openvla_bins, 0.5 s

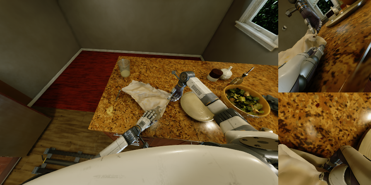R 243 45 759, -63 74 24, 52 17 83, 0, tips 13 42 125, 20 51 126, 4 51 127, -12 47 121, -28 49 109. L 73 246 727, 29 32 90, -59 80 -10, 29, tips 56 -104 74, 27 -143 97, 4 -153 102, -18 -144 97, -39 -122 85. Base. Head -9 53. Camera 1598, 0 -60 -80

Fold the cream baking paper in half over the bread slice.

125 141 141 126 126 126 0 128 128 128 128 128 128 128 128 128 128 128 128 128 128 128 128 128 128 128 128 128 70 128 128 128 127 128 128 128 128 128 128 128 128 128 127 128 128 128 128 128 128
